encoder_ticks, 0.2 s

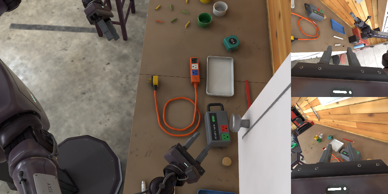R joints 11 125 -68 122 45 2 -65, 463 -455 1217, 94 19 -28, 10 -95 -30, 40. L joints 55 45 -44 100 -67 31 -76, 477 22 1249, -11 -92 -37, -59 -24 77, 40. Torso joints 888. Camera 217 -558 2073, 22 35 -91, 78 -62 -5
2169,3469,1278,3440,2564,2073,1303,40,2676,2562,1552,3187,1289,2405,1184,40,888

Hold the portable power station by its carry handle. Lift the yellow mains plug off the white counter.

2173,3439,1395,3448,2428,2012,1418,40,2752,2507,1499,3149,1234,2346,1362,40,889
